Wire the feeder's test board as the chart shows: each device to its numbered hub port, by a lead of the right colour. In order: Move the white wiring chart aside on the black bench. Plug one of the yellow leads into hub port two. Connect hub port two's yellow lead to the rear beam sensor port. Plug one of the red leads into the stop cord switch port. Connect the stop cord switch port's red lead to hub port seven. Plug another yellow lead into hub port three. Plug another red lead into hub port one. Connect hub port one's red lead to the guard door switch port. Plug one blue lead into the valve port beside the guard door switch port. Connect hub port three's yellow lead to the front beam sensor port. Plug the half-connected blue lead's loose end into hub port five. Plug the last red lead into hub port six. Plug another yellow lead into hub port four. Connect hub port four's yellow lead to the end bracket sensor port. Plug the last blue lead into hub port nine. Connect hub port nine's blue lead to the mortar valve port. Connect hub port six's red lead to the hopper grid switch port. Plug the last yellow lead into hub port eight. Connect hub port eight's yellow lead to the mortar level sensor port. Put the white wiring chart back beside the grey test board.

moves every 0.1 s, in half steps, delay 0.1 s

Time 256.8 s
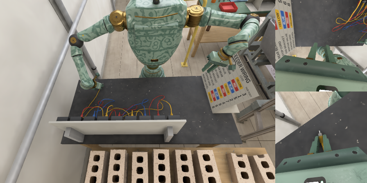C559 R403742413517586547593501464014e384644439 L589668382466594502406466505026e652628437

R502494501
R502480501498500499500
R501456498498504499500
R501434494500512500500
R499416482503530499500
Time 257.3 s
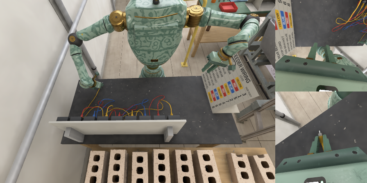C559 R403737413518587546593500463013e383641441 L589668382466594502406466505026e652628437

R498404471503550497500
R499400458502568496500
R498400449502580496500
R499408441501586498500
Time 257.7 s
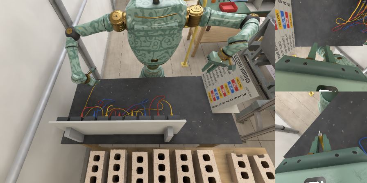C559 R403719407532587538576500435013e380634449 L589668382466594502406466505026e652628437

R501416433500588500500
R501424426499588502500
R500430426499586502500
R498436425499588502500
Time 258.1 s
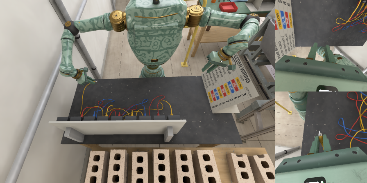C559 R403703395547587516531501405013e379630455 L589668382466594502406466505026e652628437

R490444424499588502500
R476464420500588500500
R460484417501586498500
R446504413499586497500
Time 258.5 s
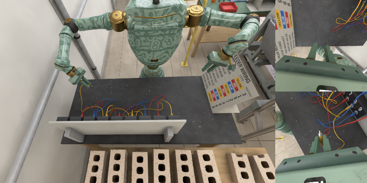C559 R400691377543589482461501408013e379628458 L589668382466594502406466505026e652628437

R439514410496588498500
R437520409496588498500
R437520409498586499500
R441520411498580499500e510510441
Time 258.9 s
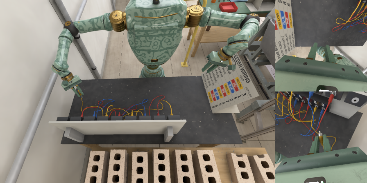C559 R389693358526588459414501449013e380630452 L589668382466594502406466505026e652628437

R449518412497570501500e516506433
R464510417497548501500
R480510426499528502500
R492508444
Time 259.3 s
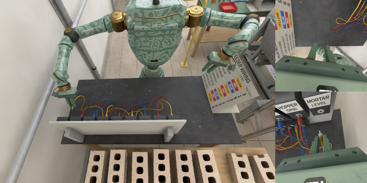C559 R379696340504587451400502495013e383632437 L589668382466594502406466505026e652629437

R498506464
R500502485499500502500
R500500496
hold
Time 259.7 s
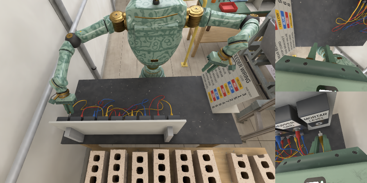C559 R377697331501587451400501500013e387634429 L589668382466594502406466505026e652628437

hold
hold
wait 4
R497500492503500499500
R496500485504502500500
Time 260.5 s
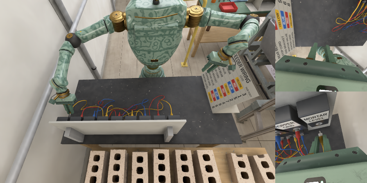C559 R377697331500587451400501500013e387634429 L589668382466594502406466505026e652629437

R498500480
R501498478502500501500
R501498477
R499498478
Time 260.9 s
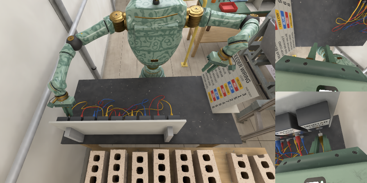C559 R377698326500588453400501501013e389635423 L589668382466594502406466505026e652629437

R500500476
R500500474
R500500476
hold
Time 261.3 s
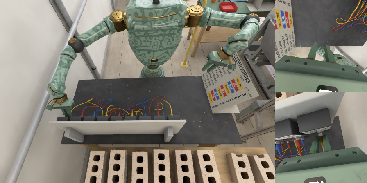C559 R377697323500589454400501500013e393636418 L589667383466594502406466506026e652628437

hold
hold
hold
R501500494
R501500498496500500513
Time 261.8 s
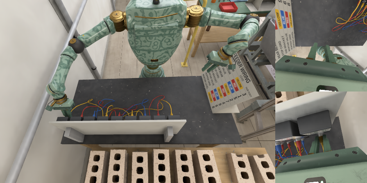C559 R377697323500589454400501500013e394636417 L589667383466594502406466505026e652629437

R500500500
hold
hold
hold
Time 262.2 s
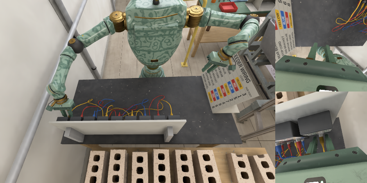C559 R377698322500588453400500500026e393636418 L589668382466594502406466505026e652629437

R500492509
R501484518
R499470537
R500460555
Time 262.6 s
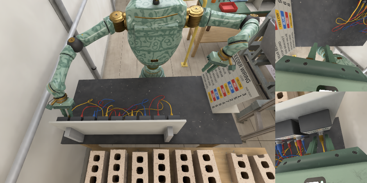C559 R377696324500588453400500500026e391635420 L589668382466594502406466505026e652629437

R505454574
R514454583500500500540
R536454577501498498540
R561452561501496498526
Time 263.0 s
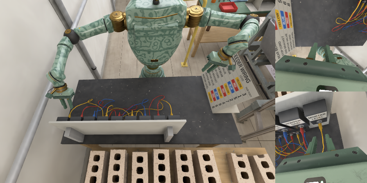C559 R378687338499588452400500501044e383631436 L589668382466594502406466505026e652629437

R585454541
R600456530501496498500
R607454525501494498500
R607454525
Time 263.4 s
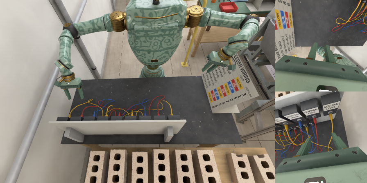C559 R394678348501588452400500499070e381628446 L589668382466594502406466505026e652629437

R609454525500496500500e503488484
R607456525500494500500e507486475
R603456523e507484468
R597460523501496498500e509482465
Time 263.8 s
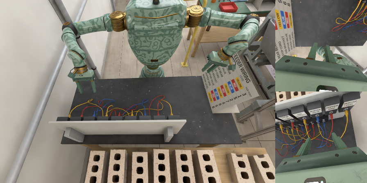C559 R416668353502587451400500496070e381626444 L589668382466594502406466505026e652628437

R575468517501496498500e512488468
R552478512e506490476
R525490507
R510496502
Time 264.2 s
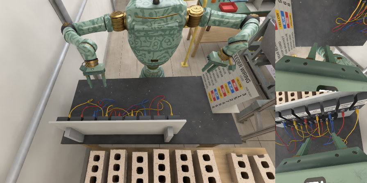C559 R430662356503587451400500494070e383624438 L589668382466594502406466505026e652628437

hold
hold
hold
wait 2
L510496502497498501534
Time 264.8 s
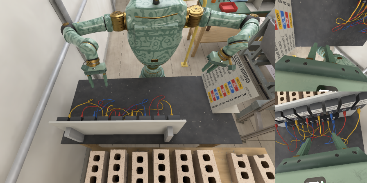C559 R433661356504587451400501494070e383623437 L589668382466594502406466505026e652628437

L524494504495498502500
L544490508489496504500
L561486511487492505500
L581480515482490507500
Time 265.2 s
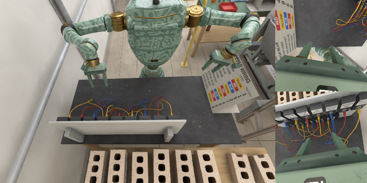C559 R432661356504587451400501494070e383623437 L592667383465594499406465505060e654628443

L595478517477488508500
L605476519477486508500
L609474519477486508500
L610476517474486509500e490498594
